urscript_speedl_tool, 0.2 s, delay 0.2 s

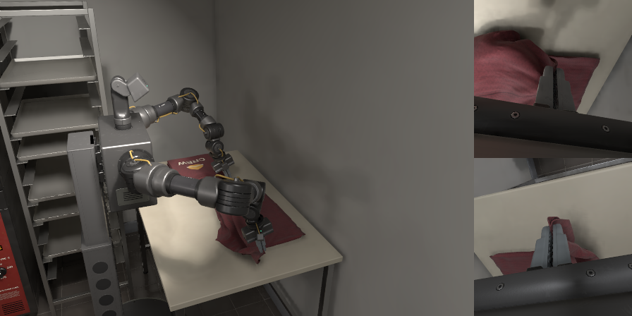R 105 967 1219, 23 97 9, -90 24 -37, 3. L -36 969 1814, 35 93 14, 86 -38 35, 3. Base. Camera 1079, 0 43 90, 100 -1 0

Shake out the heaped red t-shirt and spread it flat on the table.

speedl(in_tool([0.003, -0.059, 0.131, -0.08, 0.00, 0.00]), a=5) # right
rq_move(255) # right
speedl(in_tool([0.001, 0.067, 0.126, -0.05, -0.01, 0.00]), a=5) # left
rq_move(255) # left
set_base([0.000, 0.000, 0.00])
